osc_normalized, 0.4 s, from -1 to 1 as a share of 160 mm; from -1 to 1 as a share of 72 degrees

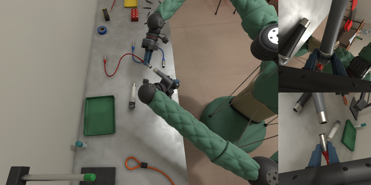R 459 -656 107, 68 35 -65, 68 3 73, 18. L 463 -459 112, -81 12 -57, -58 1 82, 35. Camera 853 -292 855, -29 -32 -90, -70 71 -3

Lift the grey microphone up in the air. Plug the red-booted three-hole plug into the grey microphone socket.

[0.016, 0.071, 0.044, 0.041, 0.007, 0.061, 1.00, 0.000, 0.000, 0.000, 0.000, 0.000, 0.000, 0.99]
